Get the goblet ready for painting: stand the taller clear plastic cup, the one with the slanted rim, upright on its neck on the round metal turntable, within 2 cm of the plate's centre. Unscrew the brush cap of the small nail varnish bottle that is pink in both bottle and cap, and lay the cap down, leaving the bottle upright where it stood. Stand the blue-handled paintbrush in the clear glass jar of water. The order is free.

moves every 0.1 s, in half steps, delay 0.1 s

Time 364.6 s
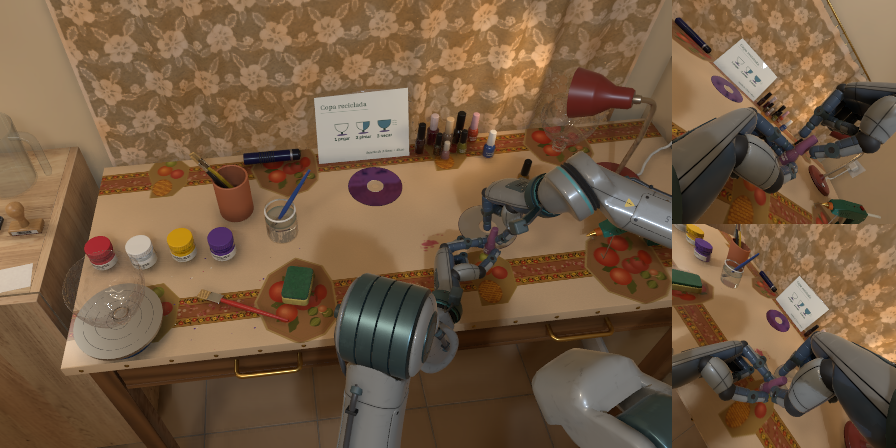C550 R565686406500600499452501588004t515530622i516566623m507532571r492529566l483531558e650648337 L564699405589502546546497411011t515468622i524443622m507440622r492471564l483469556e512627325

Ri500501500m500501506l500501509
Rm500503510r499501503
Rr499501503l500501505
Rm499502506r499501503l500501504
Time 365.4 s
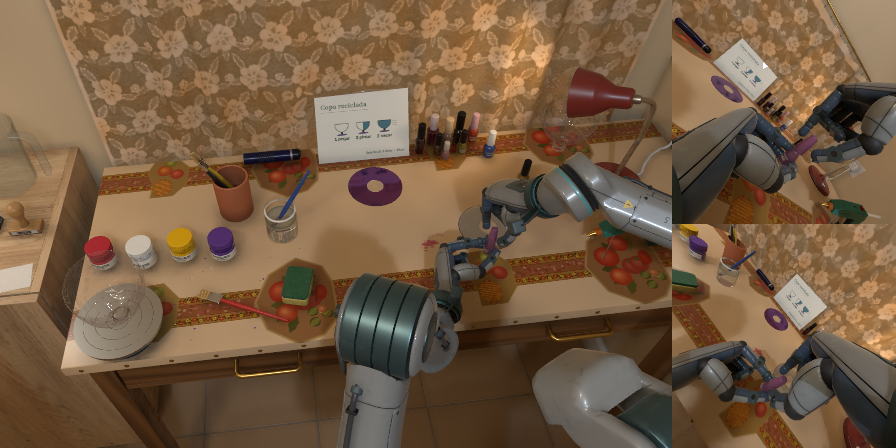C550 R565686406500600499458501591010t515527622i515568623m506536586r492532577l482532569e649648337 L564699405589502546546497411011t515468622i524443622m505440622r492471564l483469556e512627325

R497500499499566498500
R498500501499578498500
R498498501499580498500
R500500500501580497500
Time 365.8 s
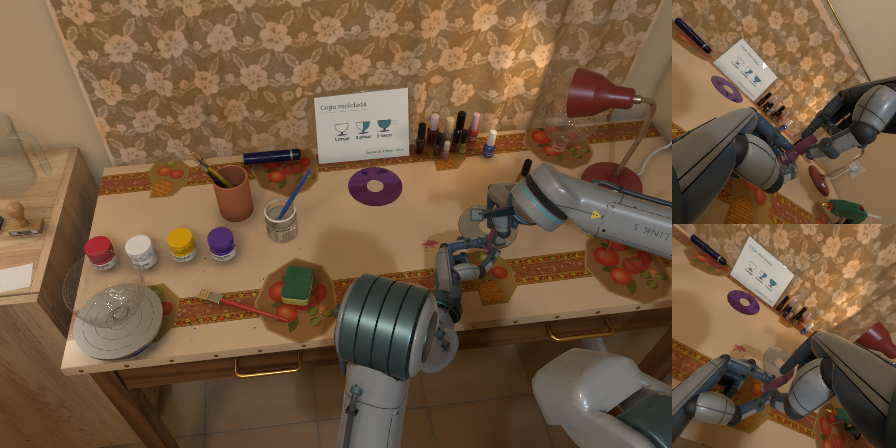C550 R564686406500600499507501600010t515527622i515568623m506536586r491531578l481532570e641640336 L564699405589502546546497411011t515468622i524443622m505440622r492471564l483469556e512627325

R498500501501582497500
R498498501501582497500
R498500501499582498500
R498500501499582498500
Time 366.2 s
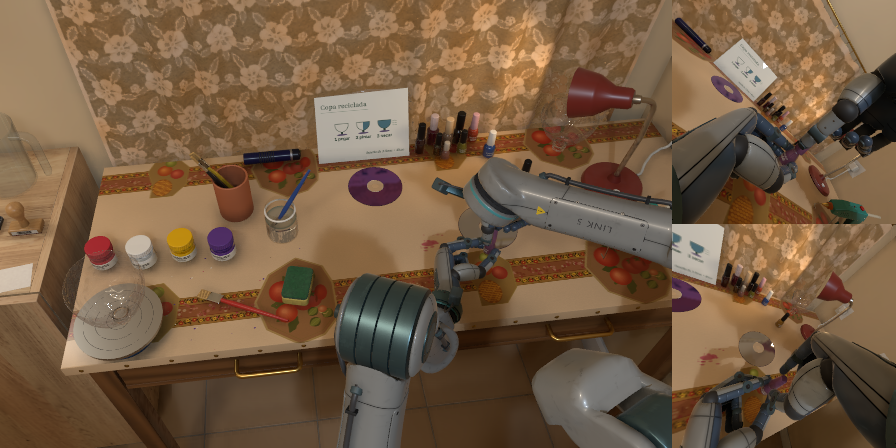C550 R564686406500600499563501578010t515527622i515568623m506536586r491531578l481532570e623632336 L564699405589502546546497411011t515468622i524443622m505440622r492471564l483469556e512627325

R498500501499582498500
R498500501499580498500
R498502501499580498500
R498500501499570498500
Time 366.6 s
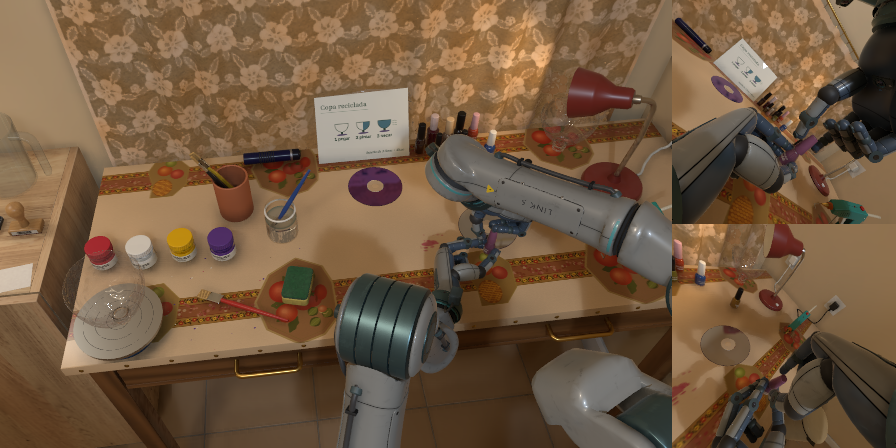C550 R564686406500600499597501526010t515527622i515568623m506536586r491531578l481532570e604632338 L564699405589502546546497411011t515468622i524443622m505440622r492471564l483469556e512627325

R498500501499554498500
R500500500499534498500
R500502500500514500500
R500500500500502500500
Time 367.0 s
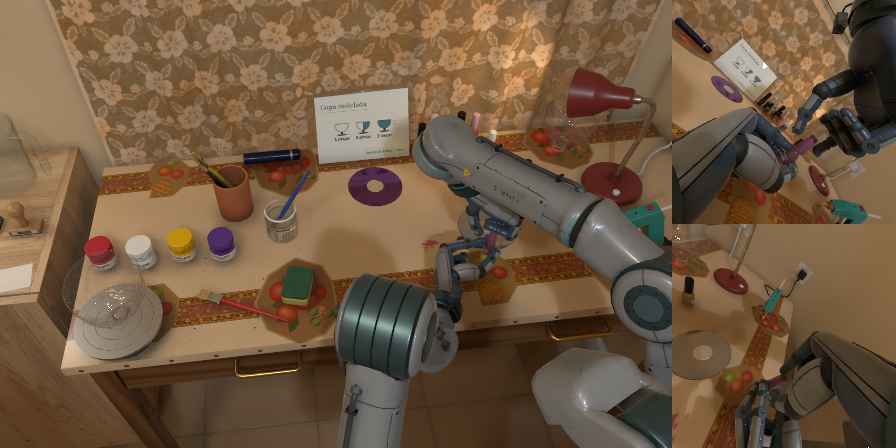C550 R564686406500600499600500490010t515527622i515568623m506536586r491531578l481532570e592636340 L564699405589502546546497411011t515468622i524443622m505440622r492471564l483469556e512627325

hold
hold
Rt500506500i500496500
hold
Ri500496500 Lt502482493m501507497
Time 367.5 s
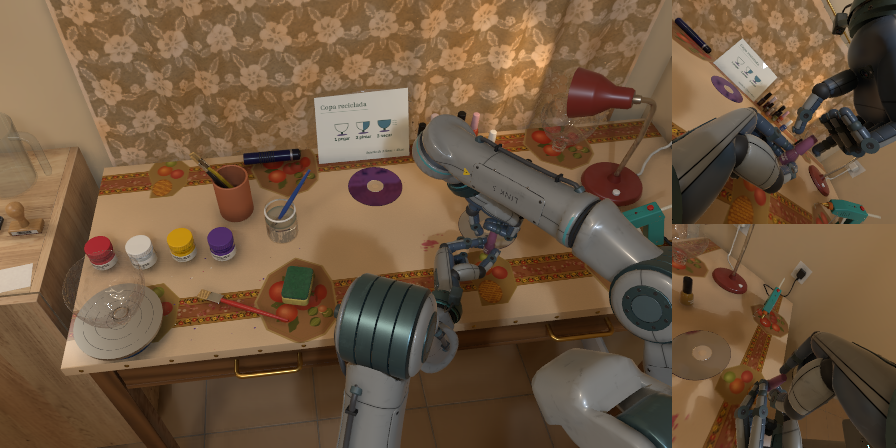C550 R564686406500600499600500490009t515528622i515567623m506536586r491531578l481532570e591636340 L564699405589502546546497411011t515468622i524443622m505440622r492471564l483469556e512627325

Rt500505500i501496500
Rt500505500i501495499
Ri501495499
Rt500505500i500501500
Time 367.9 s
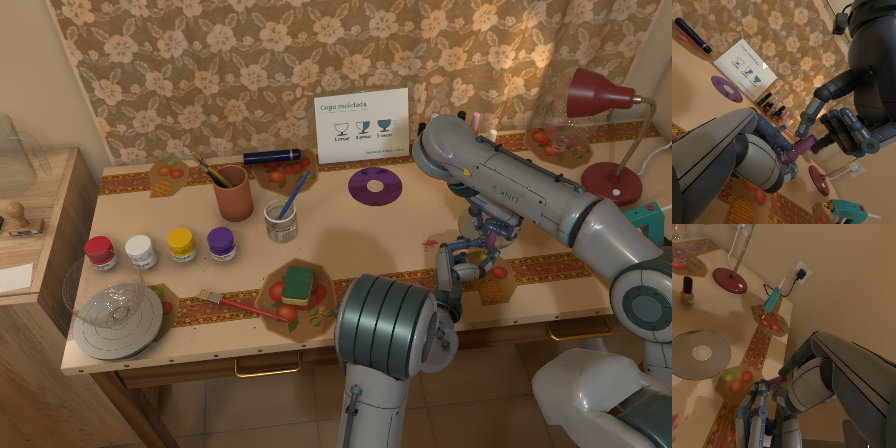C550 R564686406500600499600500490000t516535622i516562622m506536586r491531578l481532570e591636340 L564699405589502546546497411011t515468622i524442622m507440622r492471564l483469556e512627325

Rt500501499i499505501
Rt500505498i500499500m500500499r500500498l501500499
Rt501509496i501492498m500498496r500499496l502499496
Rt501511496i502489498m500498496r500499496
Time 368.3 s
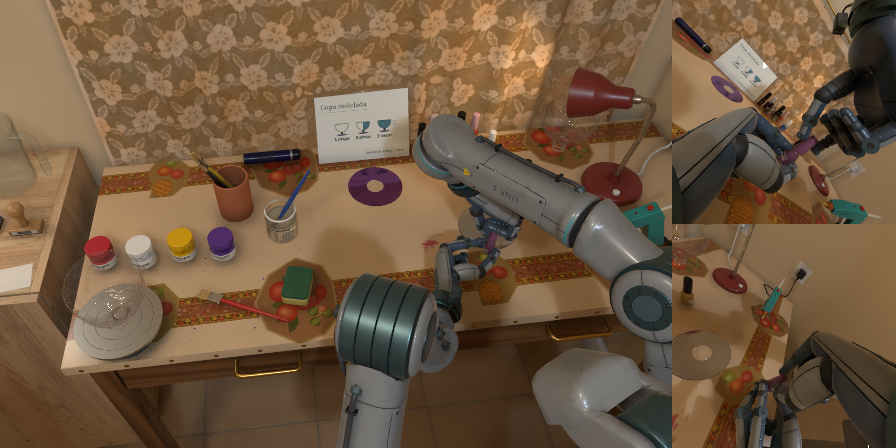C550 R564686406500600499600500490000t516538622i516565623m506536586r491531578l481532570e591636340 L564699405589502546546497411011t515468622i524443622m507440623r492471564l483469556e512627325

Ri501490498m500498496r500499496l502499496
Rm500498496r500499496l502499496
Rt500512496i501489497m500498496r500499496l501499496
Rt501512496m500499496r500499496l501499496
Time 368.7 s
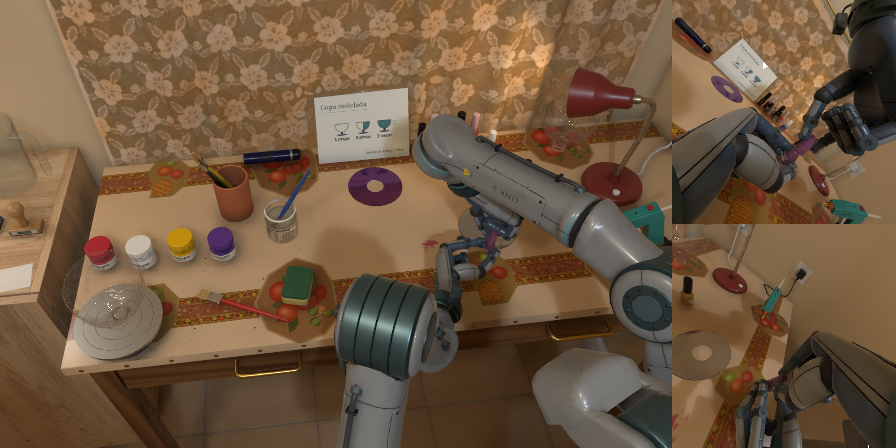C550 R564686406500600499600500490000t516539621i516562622m506534582r492530574l483531565e591636340 L564699405589502546546497411011t515468622i524443622m507440623r492471564l483469556e512627325

Rm500499496r500499496l501500496
Rm500499496r500499496
R502500499500492500500m500499496r500499496l500500498
R502500499500474500500m501499496r500500496l500500498
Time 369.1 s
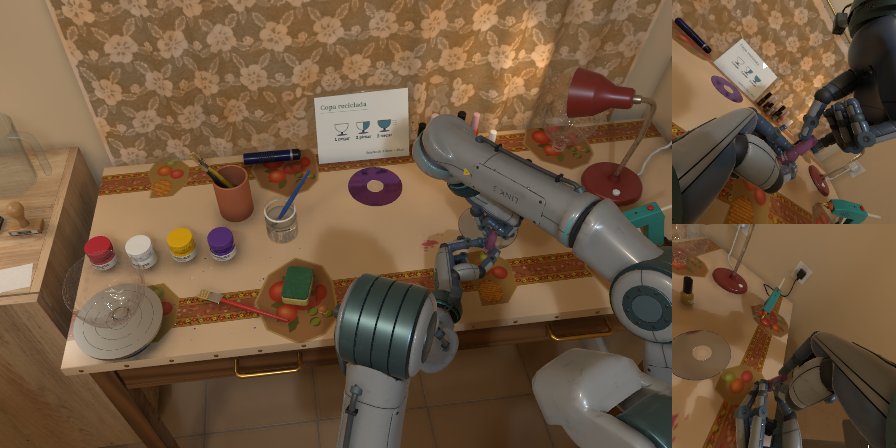C550 R564686406500600499600500490000t516540621i516563622m506533578r492529569l484530559e591636340 L564699405589502546546497411011t515468622i524443622m507440623r492471564l483469556e512627325

R502500499500454500500m501499496r500500496
R502500499501434502500m500499496l500501499
R502500499499422503500m500499496r500500497
R501500497499418503500
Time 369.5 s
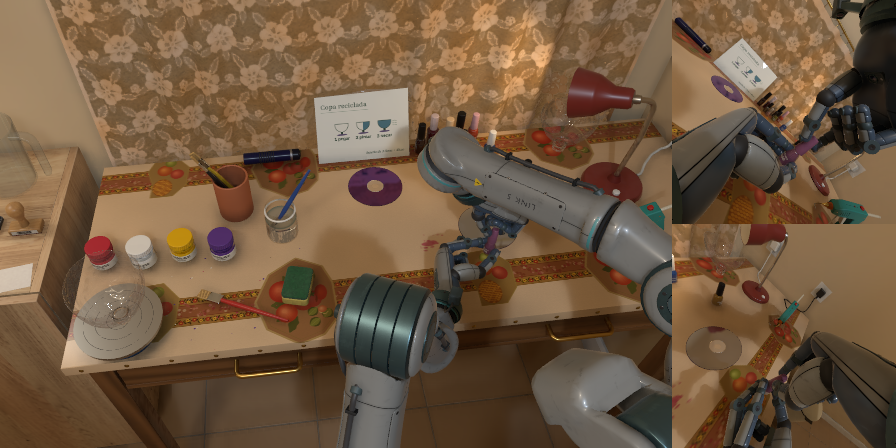C550 R564686406500600499597500523000t516540621i516563622m507533574r492528566l483530557e600633338 L564699405589502546546497411011t515468622i524442622m507440622r492471564l483469556e512627325

R499500498501418502500t500511496m500500497
R500500500501420502500
R502500499501420502500
R502500499501420502500
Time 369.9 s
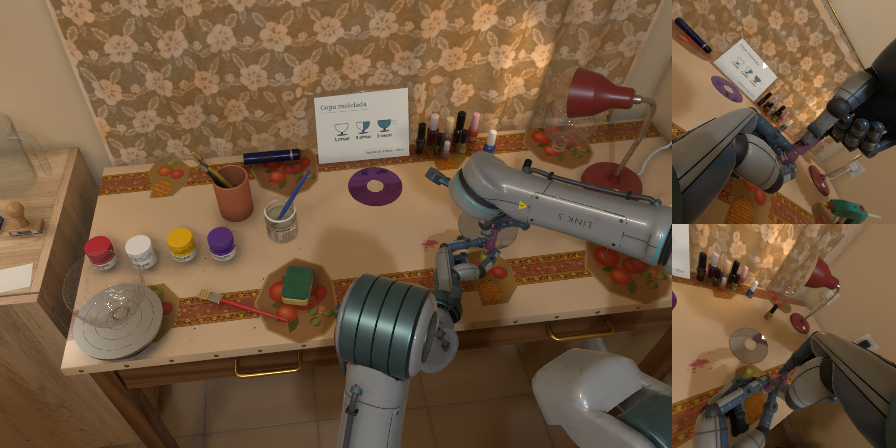C550 R564686406500600499566501575000t516540622i516563622m507532570r492528565l483531556e619631336 L564699405589502546546497411012t515468622i524442622m507440622r492471564l483469556e512627325

R502500499501420502500
R503502501501418502500
R503502501499418503500
R503502501499420503500
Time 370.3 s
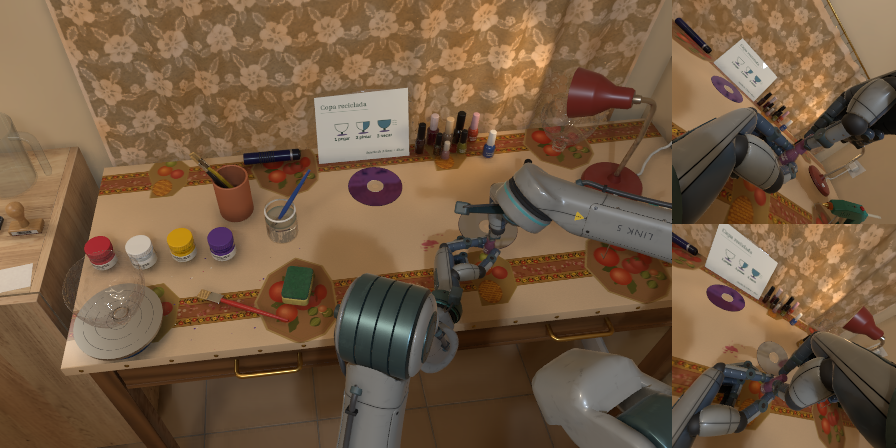C550 R564686405500600499510500600000t516540622i516563622m507532570r492528564l483531556e638637335 L564699405589502546546497411012t515468622i524442622m507440622r492471564l483469556e512627325

R503502501501430502500
R501500502500444500500
R501500502498464501500
hold
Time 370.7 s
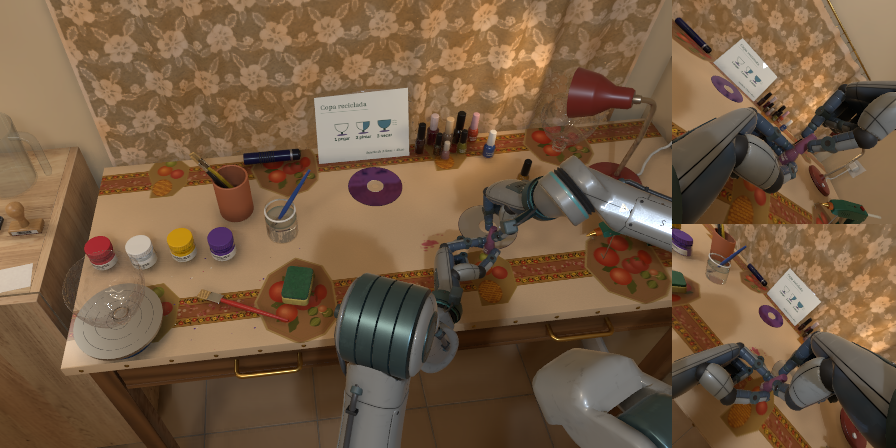C550 R565686405501600500458500591000t516540622i516563622m507532570r492528564l483531556e649646336 L564699405589502546546497411011t515467622i524442622m507440622r492471564l483469556e511627325

R501498502t499509496i501491498
Rt499506498i501495499l501500501
Rt498504498m500500503r500501500l501500503
Ri501495499m500500504r500501501l501500504
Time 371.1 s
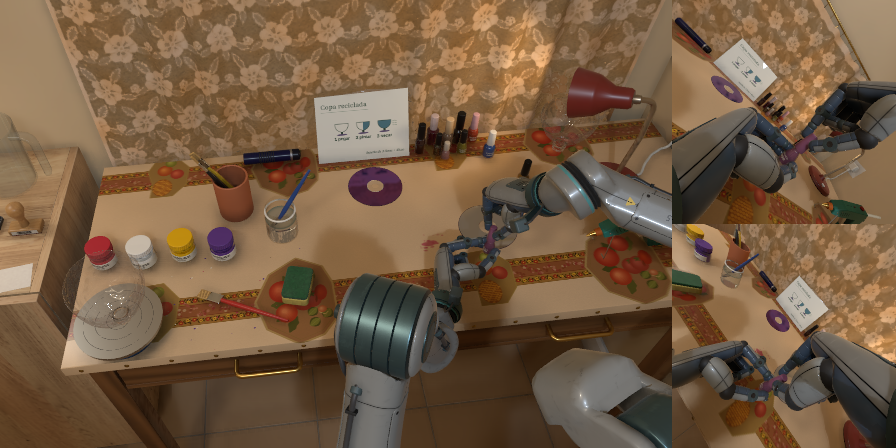C550 R565686406500600499453501588000t516540622i516563622m507532570r492528565l483531556e649648337 L564699405589502546546497411011t515467622i524442622m507440622r492471564l483469556e511627325

R500498500m500501504r499501502l500500505
Rt499506498i500496499m500501503
hold
hold
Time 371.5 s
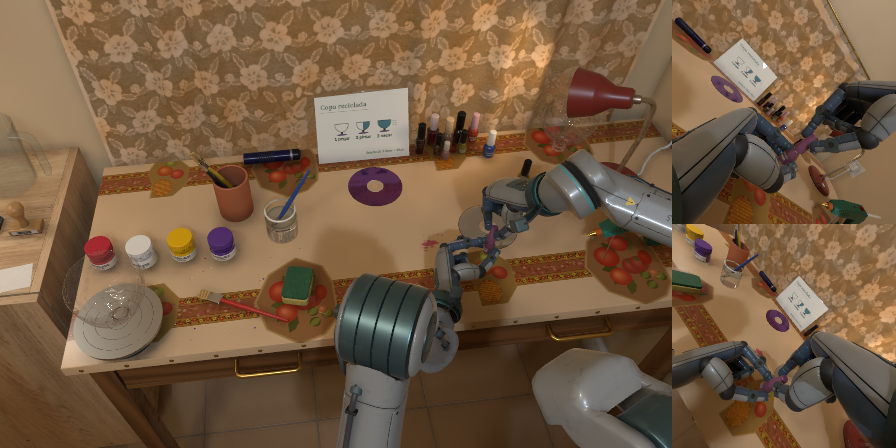C550 R565685406500600499453501588000t515539622i516563622m507533574r492530568l483531560e649648337 L564699405589502546546497411011t515467622i524442622m507440622r492471564l483469556e511627325

Rt500504499i500497500m500500501r500500499
Rt500501500i500499500m500500501r500500499l500500501
Rt500499500i500501500m500500499r500500499l500500499
Rt500497500i500503500m500500499r500500499l500500499
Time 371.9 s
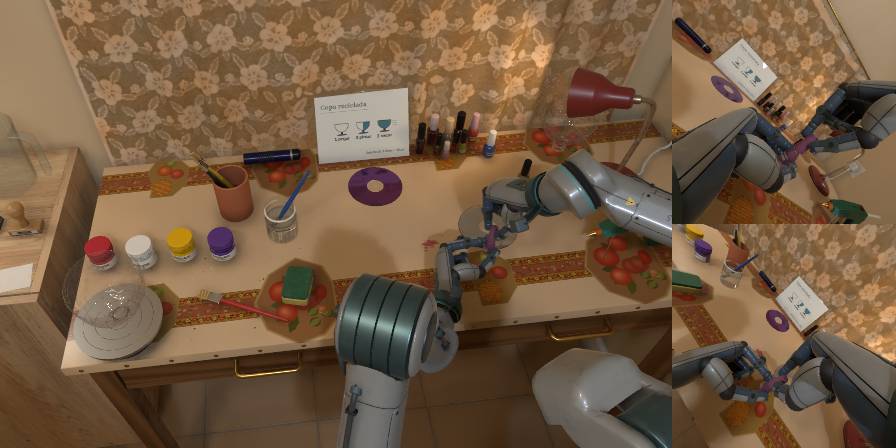C550 R565685406500600499453501588000t515539622i516563622m507533575r492530568l483531560e649648337 L564699405589502546546497411011t515467622i524442622m507440622r492471564l483469556e511627325

Rt500496499i500504500
Ri500502500l500500501
Ri500497500
Rt500493501i500498500m500500505r500500503l501500504 Lt504483494i498508498m499509497
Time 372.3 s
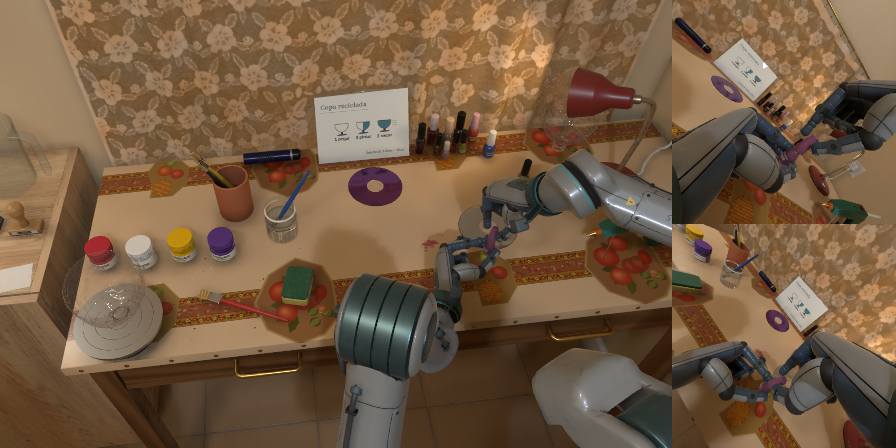C550 R565685406500600499453501588000t515535621i516566623m507533575r492530568l482531560e649648337 L564699405589502546546497411011t515467622i524442622m507440623r492471564l483469556e512627325

Rt500493501i499500500m500500506l500501506
Ri499503500m499502508r500501503
R500500500500502500500m499503507r500501503l500502504
R500502500500516500500i500502500m499502505r500501503l500501502
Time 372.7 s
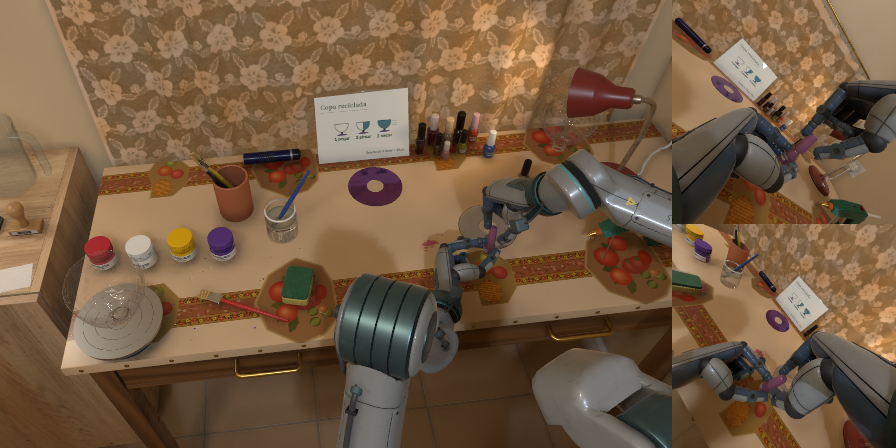C550 R565685406500600499453501588006t515528622i515566623m507534581r492530572l482531564e649648337 L564699405589502546546497411011t516468622i523442622m506440623r492471564l483469556e512627325

R500502500500534500500m500501503r500501503l500501502
R497500499499556498500i500501500r499501503l500500502
R497500499501572497500m500501501r499500503l500500504 Lt501482493m500507496
R498500501501580497500r500500502
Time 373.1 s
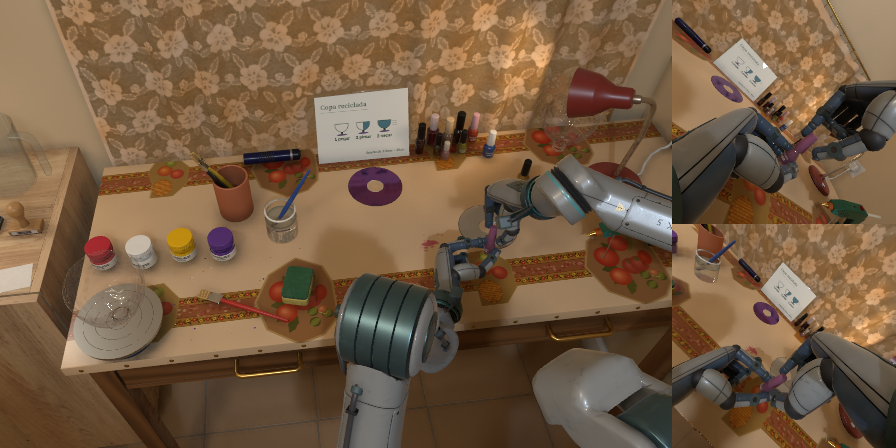C550 R565686406500600498476502597009t515528622i515567623m506536586r492531576l482533567e646643336 L564699405589502546546497411011t516468622i523442622m506440623r492471564l483469556e512627325

R498500501501580497500
R498500501501580497500
R500500500499580498500
R498500501499580498500
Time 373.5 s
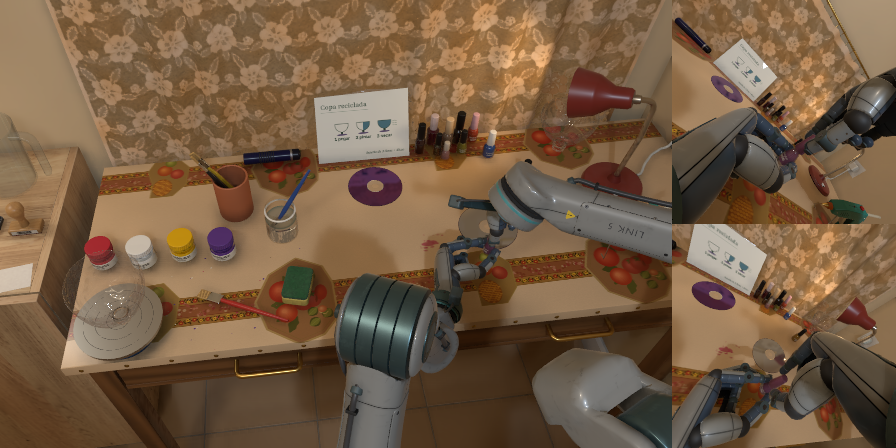C550 R565686406500600499535501594010t515528622i515568623m506537586r492531578l482532570e630634335 L564699405589502546546497411011t515468622i523442622m507440622r492471564l483469556e512627325

R498500501501580497500
R498500501501582497500
R498500501499580498500
R498502501499580498500
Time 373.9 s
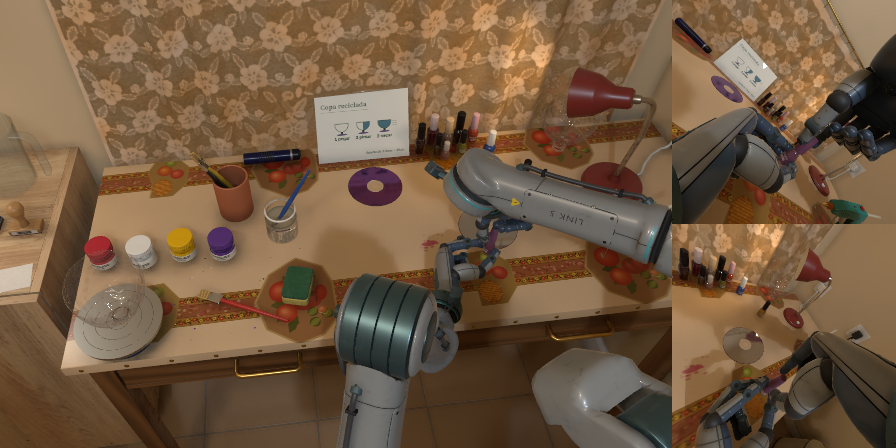C550 R564686406500600500583500556010t515528622i515568623m506537586r492531578l482532570e611631336 L564699405589502546546497411011t515468622i523442622m507440622r492471564l483469556e512627325

R498502501499576498500
R498500501499562498500
R500500500500542500500
R500500500500524500500
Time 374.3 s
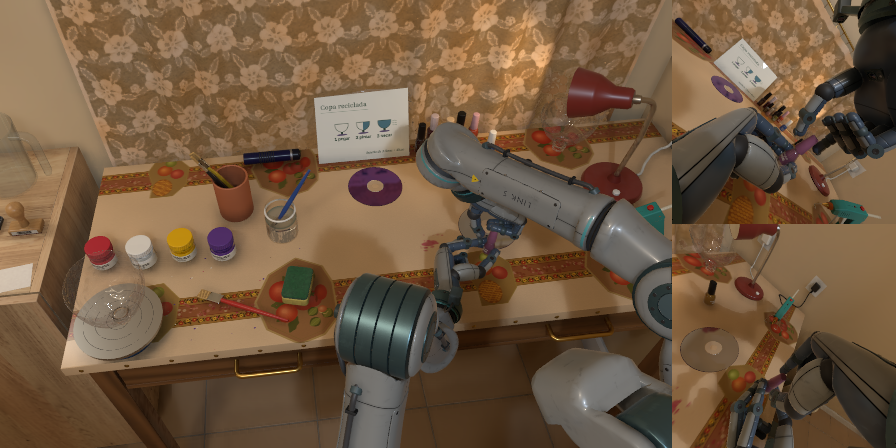C550 R564686406500600499600500504010t515528622i515568623m506537586r492531578l482532570e595634339 L564699405589502546546497411011t515468622i523442622m507440622r492471564l483469556e512627325

hold
R500502500
hold
hold
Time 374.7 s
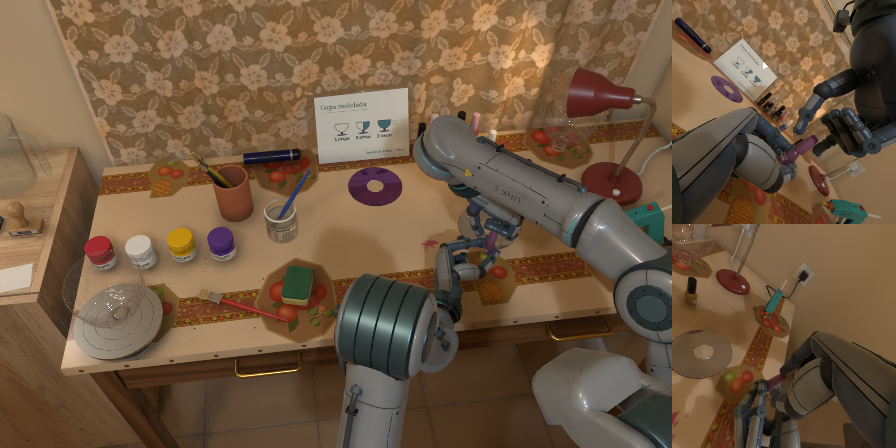C550 R564686406500600499600500493010t515528622i515568623m506537586r492531578l482532570e592636340 L564699405589502546546497411011t515468622i523442622m507440622r492471564l483469556e512627325

R503500501
R503502503 Lt504483494m499508497
hold
hold
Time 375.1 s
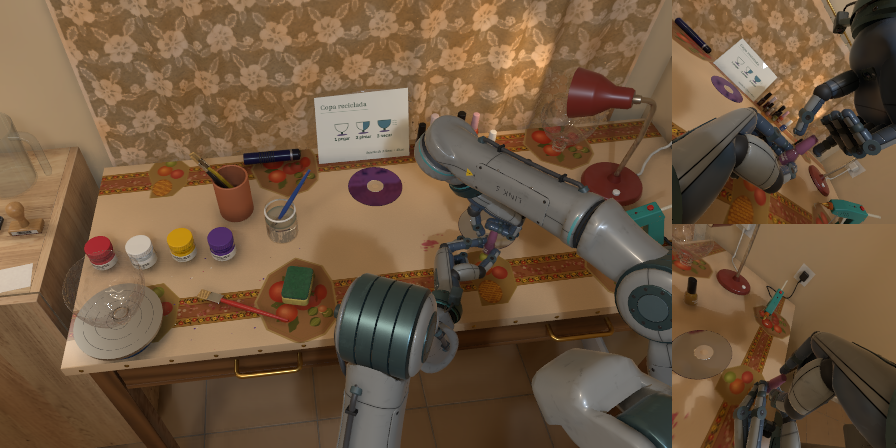C550 R564686406500600499600500494010t515528622i515568623m506537586r492531578l482532570e593636340 L564699405589502546546497411011t515468622i523442622m507440622r492471564l483469556e512627325

hold
Rt501506500i501494499
hold
Rt500505500i500496500
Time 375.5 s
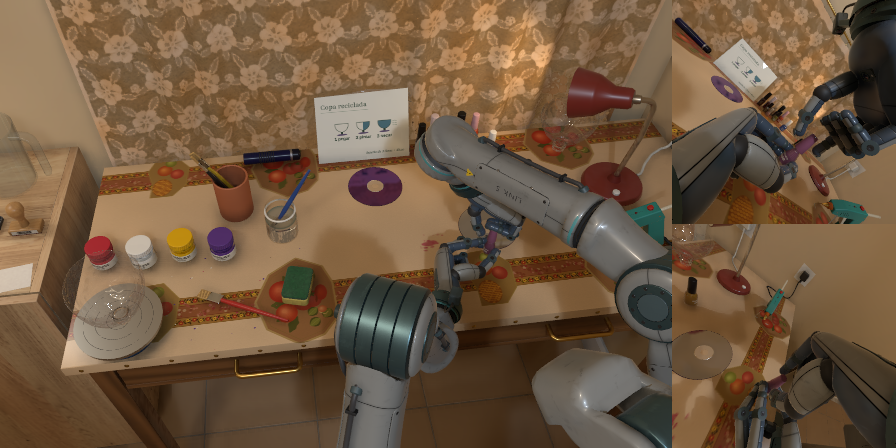C550 R564686406500600499600500494008t515529622i515566623m506537586r492531578l482532570e593636340 L564699405589502546546497411011t516468622i523442622m506440622r492471564l483469556e512627325

Rt500505500i500501500
hold
Rt500504500i501497500
Rt500505499i501496499 Lt502482493
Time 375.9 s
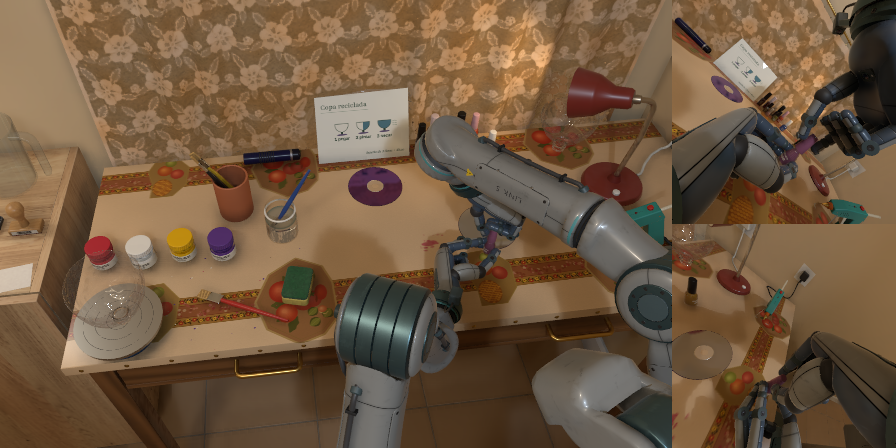C550 R564686406500600499600500494000t515536622i516564622m506537586r492531578l482532570e593636340 L564699405589502546546497411011t516468622i523442622m506440622r492471564l483469556e512627325

Rt499501500i500495499
Rt500504498i500497499
Rt501509497i501493499m500499497r500499497l501500498
Rt502513494i502489497m500498496r500499496l502499496
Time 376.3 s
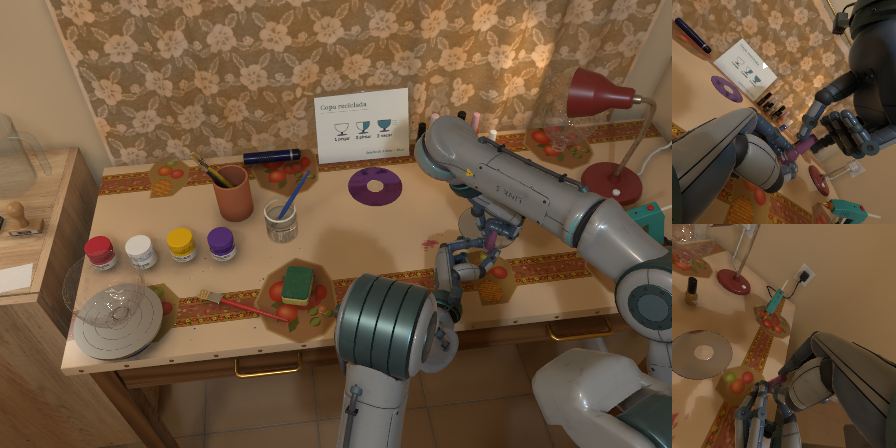C550 R564686406500600499600500494000t515536623i516562622m506537586r492531578l482532570e593636340 L564699405589502546546497411011t515468622i523442622m506440622r492471564l483469556e512627325

Rt501512495m500498496r500499496
Ri501488497m501498496r500499496l502499496
Rt501511496m501498496r500499496l501499496
Rm500499496r500499496l501499496
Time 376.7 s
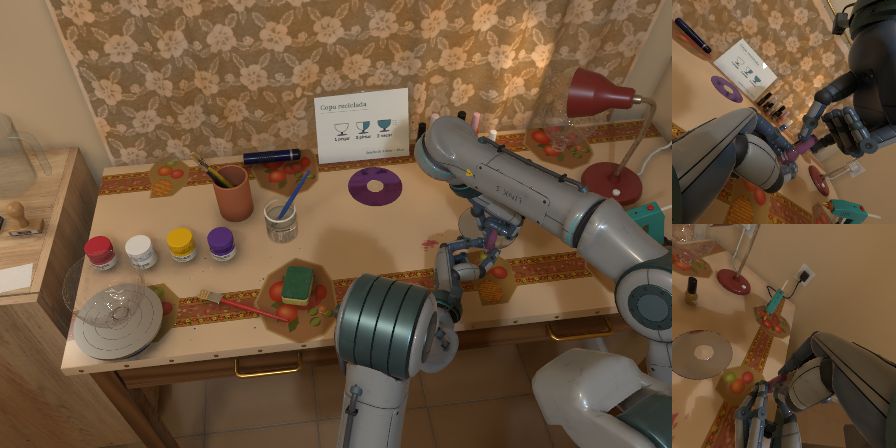C550 R564686406500600499600500494000t515538621i516561622m506534582r492530574l483531565e593636340 L564699405589502546546497411011t515468622i523442622m506440622r492471564l483469556e512627325

Rm500499496r500499496l501499496
Rm500499496r500499496l501500497
R500500500500496500500m500499496r500499496l500500498
R500498500500482500500m500499496r500499496l500500498
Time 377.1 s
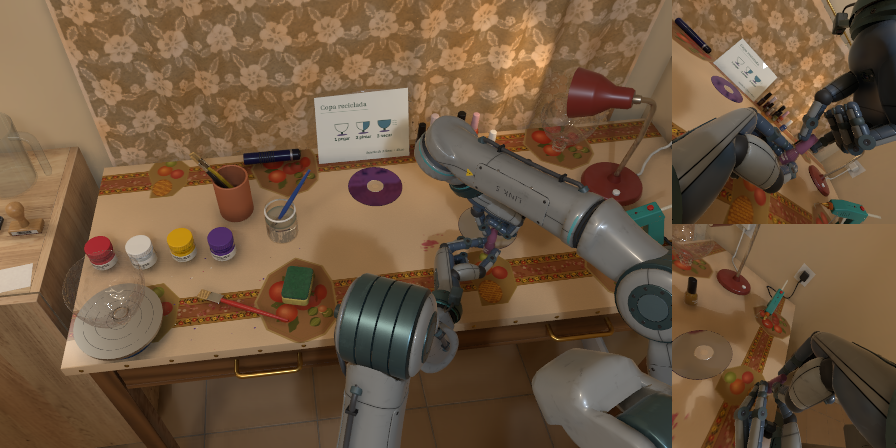C550 R564686406500600499600500494000t515538622i516561622m507533577r492529569l484530560e593636340 L564699405589502546546497411011t515468622i523442622m506440622r492471564l483469556e512627325

R500498500500462500500m500499496r500500496l500501498
R501500497500438500500 Lt501483493
R501500497501420502500m500500497r500500497
R501498497499414503500
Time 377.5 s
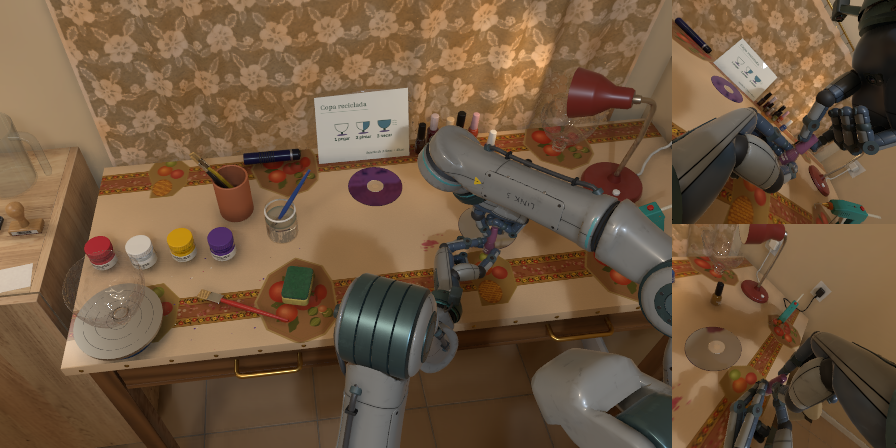C550 R564686406501600499598500522000t515538622i516561622m507532572r492528566l483531557e600633338 L564699405589502546546497411011t515468622i523442622m506440622r492471564l483469556e512627325

R502498499499410503500
R502500499501410502500
R501500497501412502500
R502500499501412502500 Lt503481493i499509497m499509496
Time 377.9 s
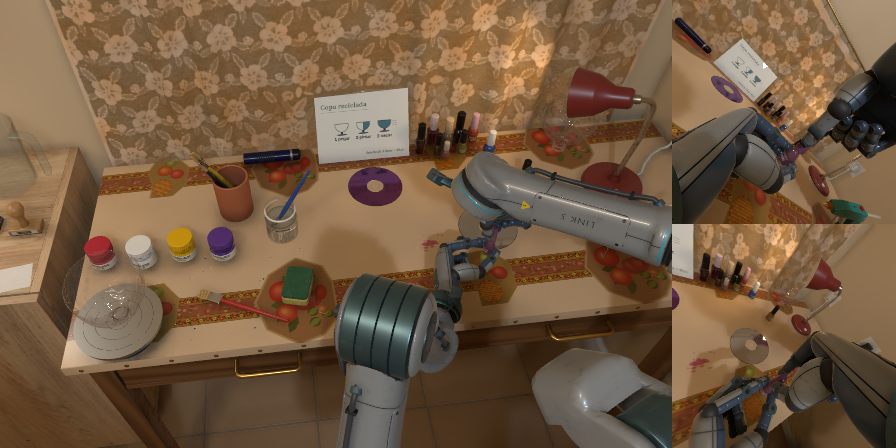C550 R565686406500600499563501578000t515538622i516561622m507532571r492528565l483531557e620631335 L564699405589502546546497411011t514468621i523442622m506440622r492471564l483469556e512627325

R502500499499412503500
R503500501499412503500
R503500501499414503500
R503502501501430502500
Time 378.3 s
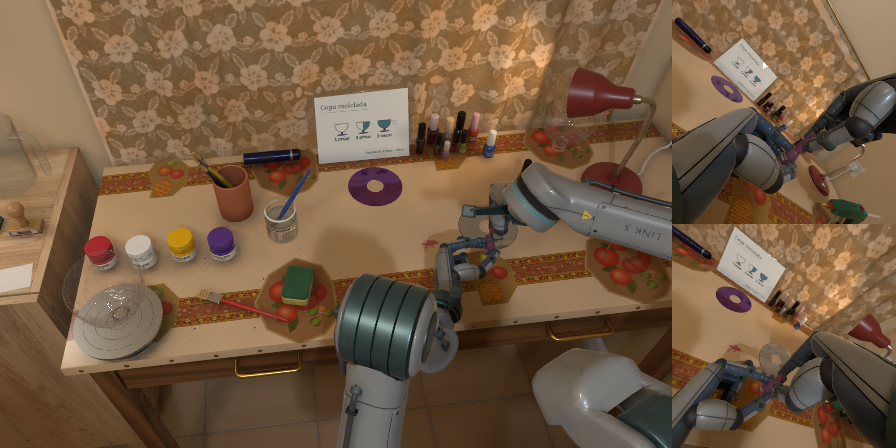C550 R565686406501600499501501600000t515538622i516561622m507532571r492528565l483531557e640638335 L564699405589502546546497411011t515467621i524442622m505440623r492471564l483469556e512627325

R503502501501450502500
R503500501498474501500
R501498502498492501500
hold
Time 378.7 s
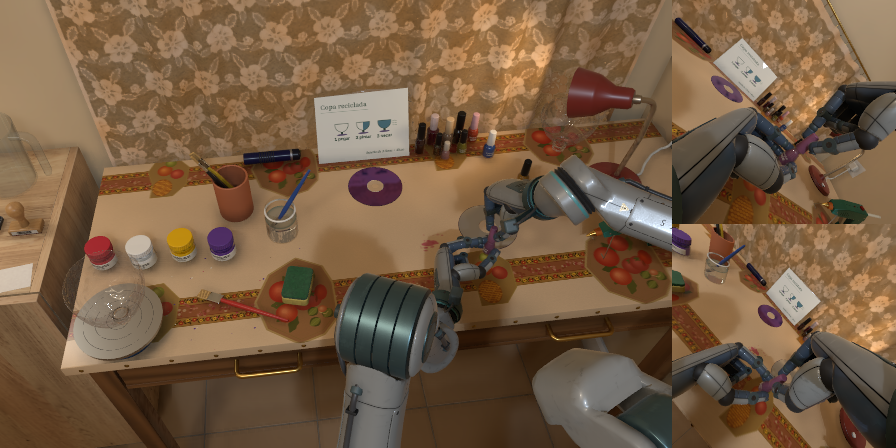C550 R565686406500600500462500593000t515538622i516561622m507532571r492528565l483531557e648646336 L564699405589502546546497411011t515467621i524442622m505440623r492471564l483469556e512627325

hold
hold
hold
hold
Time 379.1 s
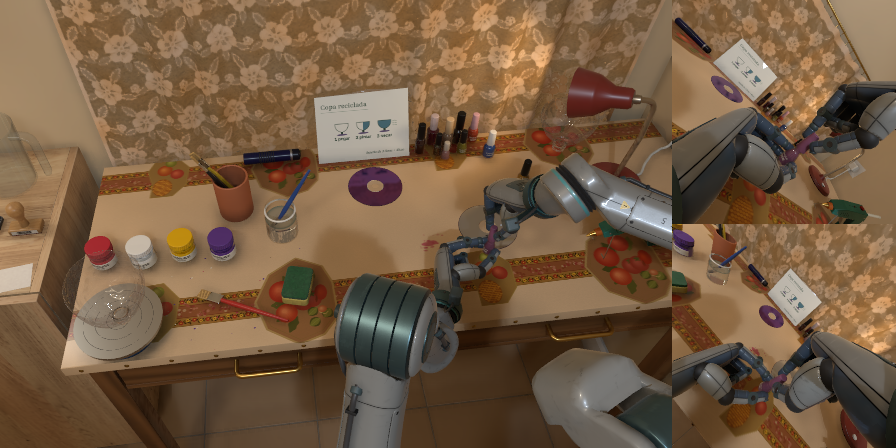C550 R565686406500600499462501592000t515538622i516561622m507532571r492528565l483531557e648646336 L564699405589502546546497411011t515467621i524442622m505440623r492471564l483469556e512627325

hold
hold
hold
hold
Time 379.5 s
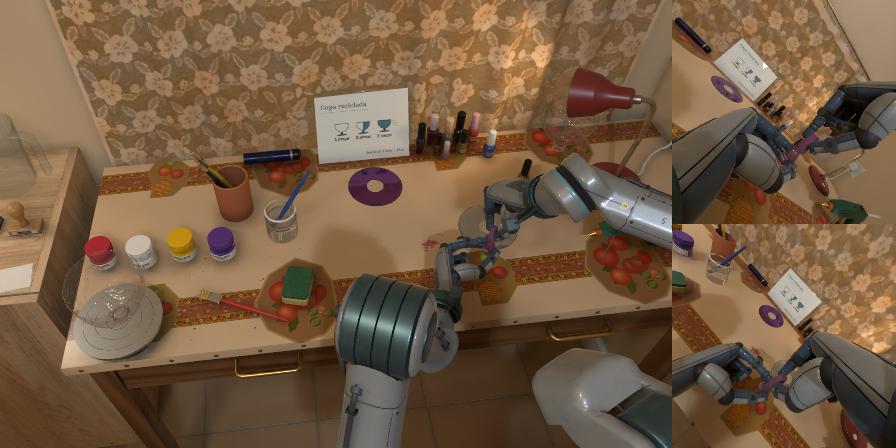C550 R565686406500600499462501592000t515538622i516561622m507532571r492528565l483531557e648646336 L564699405589502546546497411011t515467621i524442622m505440623r492471564l483469556e512627325

hold
hold
hold
hold
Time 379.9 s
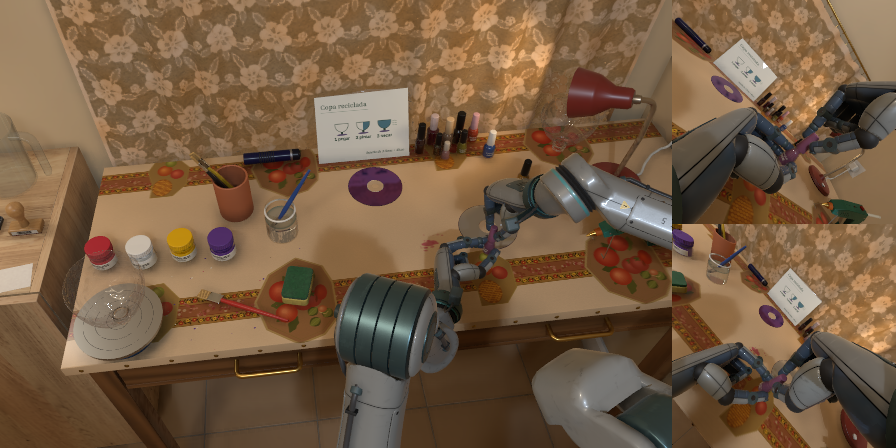C550 R565686406500600499462501592000t515538622i516561622m507532571r492528565l483531557e648646336 L564699405589502546546497411011t515467621i524442622m505440623r492471564l483469556e512627325

hold
hold
hold
hold
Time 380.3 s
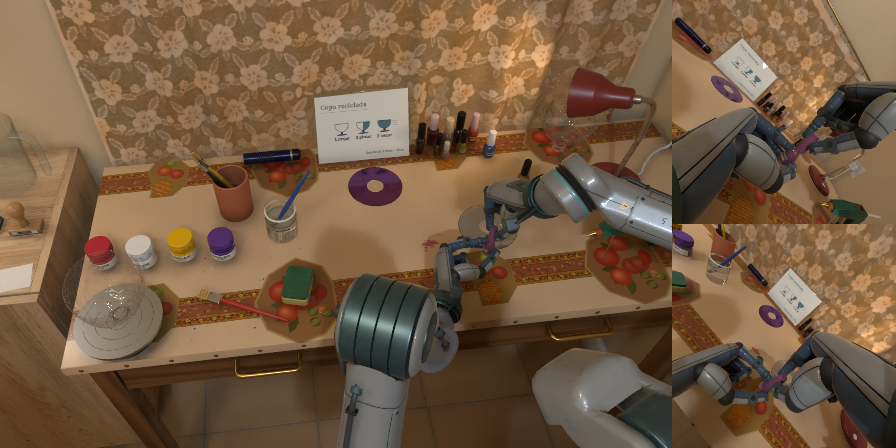C550 R565686406500600499462501592000t515538622i516561622m507532571r492528565l483531557e648646336 L564699405589502546546497411011t515467621i524442622m505440623r492471564l483469556e512627325

R500496500
R500490500
R500486500
R500482500
